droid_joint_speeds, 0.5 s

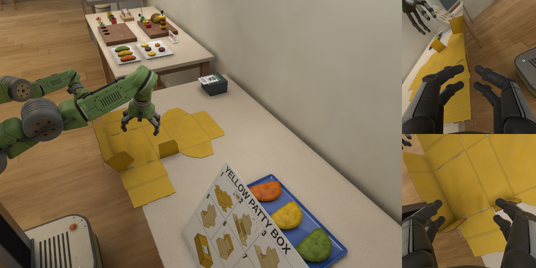R joints -5 16 80 7 69 -134 85, 576 -74 960, -8 31 -95, 90 -39 -20, 99, tips 18 -58 147, 18 58 147, -18 58 147, -18 -58 147. L joints 45 -16 74 20 120 -150 -2, 420 260 853, 20 -90 -40, -81 8 -58, 19, tips 18 18 146, 18 -17 146, -18 -18 147, -18 17 146. Torso joints 684. Base. Camera 428 -913 1618, 33 69 -65, 90 -44 0

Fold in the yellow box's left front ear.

[-0.33, -0.44, 0.03, 0.42, -0.48, 0.11, -0.43, 0.21, 0.000, 0.000, 0.000, 0.000, 0.000, 0.000, 0.000, 0.000, 0.000, 0.000, 0.000, 0.000, -0.04, -0.49, 0.01, 0.23, -0.02, 0.11, -0.29, 0.84, 0.000, 0.000, 0.000, 0.000, 0.000, 0.000, 0.000, 0.000, 0.000, 0.000, 0.000, 0.000, 0.000, 0.000, 0.000, 0.000]
